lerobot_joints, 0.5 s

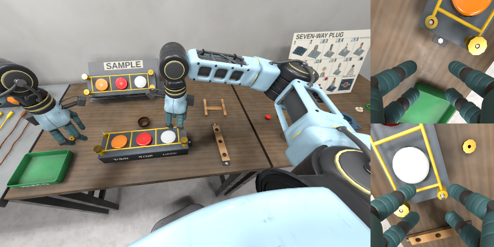R joints 81 44 -75 116 89 -101 106, 408 -130 131, -1 0 -100, 82 -57 -1, 35, tips 19 -25 131, 19 25 131, -19 24 131, -19 -24 131. L joints 98 47 -95 97 -84 90 -122, 495 201 131, -1 -1 -100, -99 -13 1, 35, tips 18 26 131, 19 -25 131, -19 -24 131, -19 24 131. Torso joints 684. Base. Camera 121 -30 525, 54 -24 -80, -41 -91 0
{"right_j1.pos": 81.2, "right_j2.pos": 43.6, "right_j3.pos": -74.9, "right_j4.pos": 116.2, "right_j5.pos": 88.7, "right_j6.pos": -101.0, "right_j7.pos": 106.2, "right_grip.pos": 31, "right_thumb_x.pos": 18.6, "right_thumb_y.pos": -25.5, "right_thumb_z.pos": 131.0, "right_index_x.pos": 18.6, "right_index_y.pos": 25.5, "right_index_z.pos": 130.8, "right_middle_x.pos": -18.6, "right_middle_y.pos": 23.8, "right_middle_z.pos": 130.7, "right_ring_x.pos": -18.6, "right_ring_y.pos": -23.8, "right_ring_z.pos": 130.6, "left_j1.pos": 98.3, "left_j2.pos": 46.9, "left_j3.pos": -95.4, "left_j4.pos": 97.1, "left_j5.pos": -83.8, "left_j6.pos": 89.8, "left_j7.pos": -122.5, "left_grip.pos": 31, "left_thumb_x.pos": 18.4, "left_thumb_y.pos": 25.8, "left_thumb_z.pos": 131.4, "left_index_x.pos": 18.6, "left_index_y.pos": -25.0, "left_index_z.pos": 130.9, "left_middle_x.pos": -18.6, "left_middle_y.pos": -23.5, "left_middle_z.pos": 130.6, "left_ring_x.pos": -18.6, "left_ring_y.pos": 23.7, "left_ring_z.pos": 130.6, "t1.pos": 683.7, "forward.pos": 0.0, "left.pos": 0.0, "turn_left.pos": 0.0}

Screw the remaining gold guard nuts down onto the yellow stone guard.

{"right_j1.pos": 79.7, "right_j2.pos": 34.0, "right_j3.pos": -80.0, "right_j4.pos": 90.1, "right_j5.pos": 81.6, "right_j6.pos": -94.0, "right_j7.pos": 21.0, "right_grip.pos": 32, "right_thumb_x.pos": 18.9, "right_thumb_y.pos": -25.6, "right_thumb_z.pos": 131.0, "right_index_x.pos": 18.6, "right_index_y.pos": 25.7, "right_index_z.pos": 130.8, "right_middle_x.pos": -18.6, "right_middle_y.pos": 24.5, "right_middle_z.pos": 130.8, "right_ring_x.pos": -18.6, "right_ring_y.pos": -24.5, "right_ring_z.pos": 130.8, "left_j1.pos": 96.5, "left_j2.pos": 42.1, "left_j3.pos": -97.2, "left_j4.pos": 76.5, "left_j5.pos": -84.6, "left_j6.pos": 88.4, "left_j7.pos": -60.8, "left_grip.pos": 31, "left_thumb_x.pos": 18.3, "left_thumb_y.pos": 25.7, "left_thumb_z.pos": 131.4, "left_index_x.pos": 18.6, "left_index_y.pos": -24.9, "left_index_z.pos": 131.6, "left_middle_x.pos": -18.6, "left_middle_y.pos": -25.4, "left_middle_z.pos": 131.2, "left_ring_x.pos": -18.6, "left_ring_y.pos": 25.4, "left_ring_z.pos": 131.0, "t1.pos": 684.0, "forward.pos": -0.1, "left.pos": -0.1, "turn_left.pos": 0.0}
